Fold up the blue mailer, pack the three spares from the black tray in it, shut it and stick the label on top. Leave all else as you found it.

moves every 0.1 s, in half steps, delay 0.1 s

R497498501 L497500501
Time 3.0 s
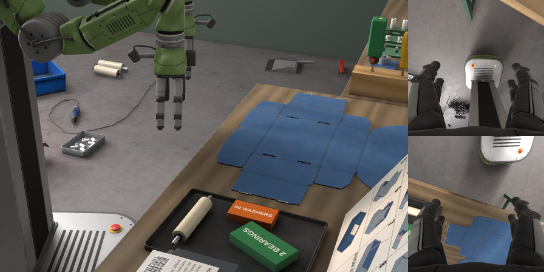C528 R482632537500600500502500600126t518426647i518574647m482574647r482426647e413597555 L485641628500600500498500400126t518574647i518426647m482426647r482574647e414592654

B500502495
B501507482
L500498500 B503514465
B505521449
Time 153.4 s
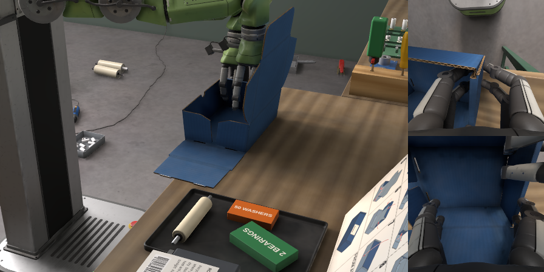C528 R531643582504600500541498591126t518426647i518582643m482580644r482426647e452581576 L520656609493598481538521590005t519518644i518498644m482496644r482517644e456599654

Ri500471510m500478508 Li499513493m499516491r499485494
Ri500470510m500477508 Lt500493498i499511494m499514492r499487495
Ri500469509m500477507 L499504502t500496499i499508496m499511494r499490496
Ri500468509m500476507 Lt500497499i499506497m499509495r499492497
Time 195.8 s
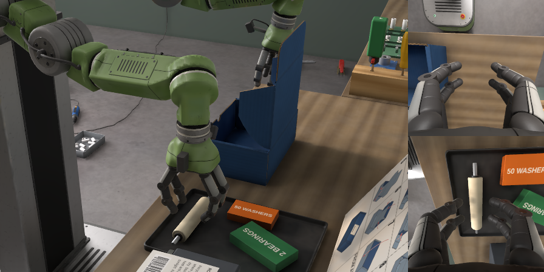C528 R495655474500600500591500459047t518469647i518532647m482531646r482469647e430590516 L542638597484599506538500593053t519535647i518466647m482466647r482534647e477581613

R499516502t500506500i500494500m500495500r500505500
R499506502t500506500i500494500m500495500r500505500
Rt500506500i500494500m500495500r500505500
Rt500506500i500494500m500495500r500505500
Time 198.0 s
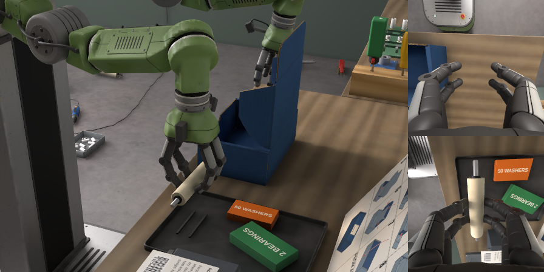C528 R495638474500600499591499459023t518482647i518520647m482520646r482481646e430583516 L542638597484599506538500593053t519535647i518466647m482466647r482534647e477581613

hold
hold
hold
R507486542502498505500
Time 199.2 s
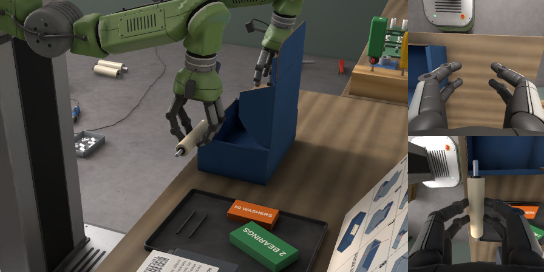C528 R495634512492600502592508461023t518482647i518520647m482520646r482481646e425583526 L542638597484599506538500593053t519535647i518466647m482466647r482534647e477581613

R523500607
R533500602
R542498599
R553496592499500496500
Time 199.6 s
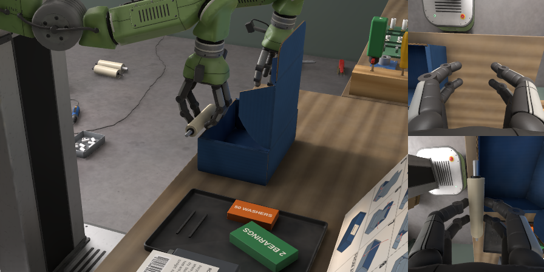C528 R500634533492600503592509461023t518482647i518520647m482520646r482481646e427581530 L542638597484599506538500593053t519535647i518466647m482466647r482534647e478581613

R564496579499500491500
R581496549496500486500
R594500517494500479500
R591518493491500476500
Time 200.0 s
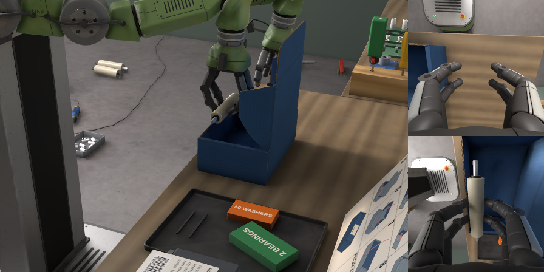C528 R515634547498600500592502461023t518482647i518520647m482520646r482482646e439580535 L542638597484599506538500593053t519535647i518466647m482466647r482534647e477581613

R580544483491500476500
R562570479493500478500
R544584481494500481500
R523584487496498488500
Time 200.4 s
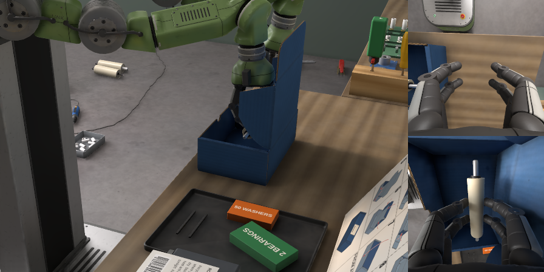C528 R531645544512599495591487461023t518482647i518520647m482520646r482482646e447585536 L542638597484599506538500593053t519535647i518466647m482466647r482534647e477581613

R506570494
R499548496
R497530497
R498516499
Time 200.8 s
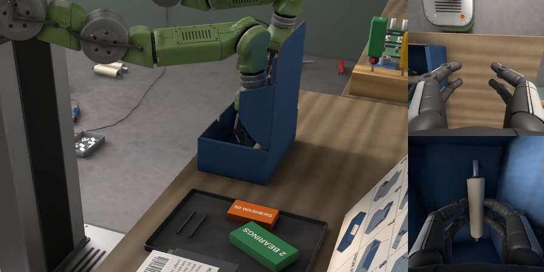C528 R533658543515599493591483462023t518482647i518520647m482520646r482481646e447590536 L542638597484599506538500593053t519535647i518466647m482466647r482534647e477581613

R496508499
R498502499
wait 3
Rt500506498i500491497m500492497r500507497
Rt500499500i500499500m500499500r500501500
Ri500501500m500501500r500499500
Rt500498500i500502500m500502500r500499500
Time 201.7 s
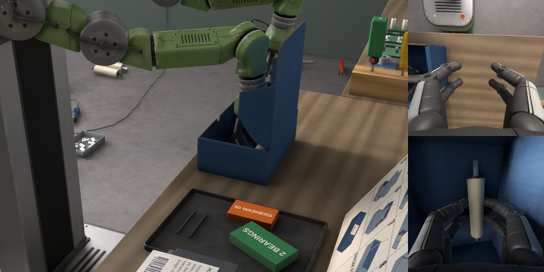C528 R533660543516598493591483462025t518480647i518522647m482521647r482480646e447591536 L542638597484599506538500593053t519535647i518466647m482466647r482534647e477581613

Rt500498500i500502500m500502500r500498500
Rt500497500i500502500m500502500r500497500
Rt500492500i500507500m500508500r500492500
Rt500488500i500508500m500508500r500491500
R498498499t500488499m500506500
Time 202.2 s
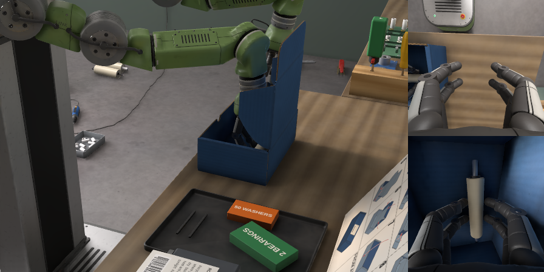C528 R533660543516599493591483462031t518478647i518525647m482525647r482477646e447591536 L542638597484599506538500593053t519535647i518466647m482466647r482534647e477581613

Rt500490500m500504500
Ri500501499m500503500
hold
Rt500501500i500495499m500496499r500504499
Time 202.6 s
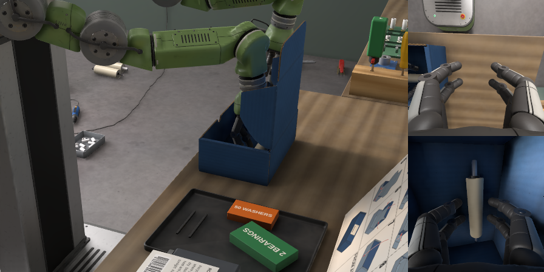C528 R533660543516599493591483462048t518467646i518531647m482530647r482470646e447591536 L542638597484599506538500593053t519535647i518466647m482466647r482534647e477581613

Rt500506499i500489498m500489498r500510498
Rt500511498i500484496m500484496r500516496
R498498499t500501501i500504501m500504501r500496501
R497478501m500509502r500491502
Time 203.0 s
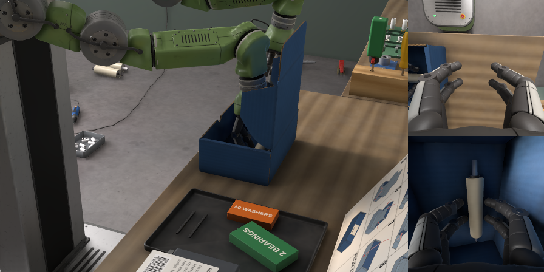C528 R533660543516599493591483462033t518472645i518521645m482522645r482478645e447591536 L542638597484599506538500593053t519535647i518466647m482466647r482534647e477581613

R493446502i500512502m500511502r500488502
R488422504501500503500i500505501m500505501r500495501
R480416508504500508500i500502500m500501500
R473418510505500510500r500501500
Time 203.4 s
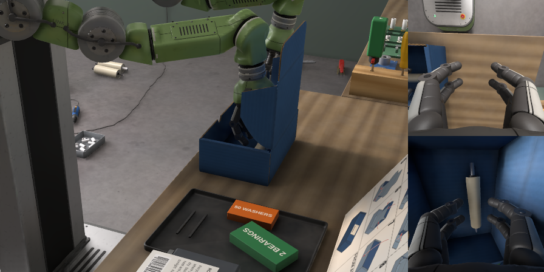C528 R532651543516599494591483462045t518470647i518531647m482531647r482469647e446589536 L542638597484599506538500593053t519535647i518466647m482466647r482534647e477581613

R471420511504500512500
R476436509503500510500
R486466504
R494492500
